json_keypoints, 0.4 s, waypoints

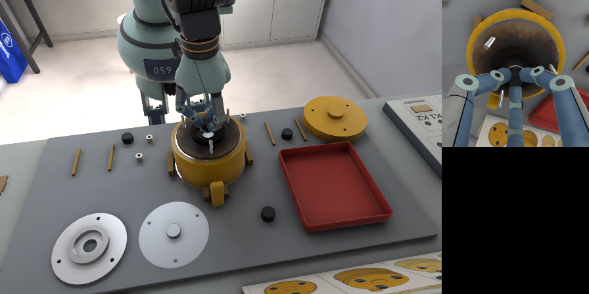R 468 83 141, 1 0 -100, 7 100 0, 15, tips 0 -15 147, 13 8 147, -14 8 146. Base. Camera 881 52 518, -66 9 -74, 16 99 -2
{"arm": {"points": [467.0, 82.4, 260.5, 467.0, 65.2, 140.5, 469.4, 99.9, 140.5], "thumb": [0.0, -15.0, 146.5], "index": [13.0, 7.5, 146.8], "middle": [-14.0, 8.1, 146.4]}, "base": [0.0, 0.0, 0.000]}

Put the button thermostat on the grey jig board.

{"arm": {"points": [478.0, 29.1, 280.6, 478.4, 19.2, 160.6, 479.8, 39.3, 160.7], "thumb": [0.0, -5.5, 142.0], "index": [1.9, 1.1, 141.0], "middle": [-2.5, 1.3, 140.7]}, "base": [-0.5, 0.3, 0.000]}
